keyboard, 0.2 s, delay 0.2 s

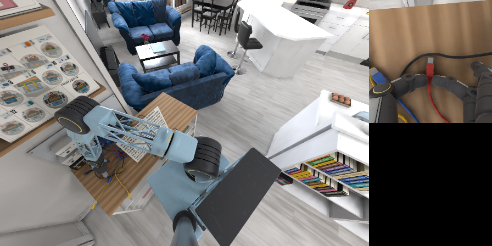R -665 1065 216, -31 95 -11, -64 -12 76, 7, tips 0 -18 158, 30 95 176, 0 13 160, -30 102 173. Base. Camera 1898, 0 84 54, 100 0 0

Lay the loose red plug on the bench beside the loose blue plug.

> d22 r11 s3 i1 q8 x7 ring 0 -2 1
